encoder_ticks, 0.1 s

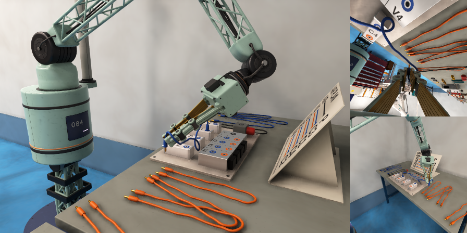R joints -4 58 87 -33 83 154, 723 -136 937, -56 -58 -59, 74 -67 -4, 11. Torso joints 155. Base. Camera 1077 -735 1208, -48 83 -29, 87 50 0
2004,2704,3032,1673,2987,3796,11,155,0,0,2048

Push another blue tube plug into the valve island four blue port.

2004,2703,3040,1685,2993,3785,0,155,0,0,2048
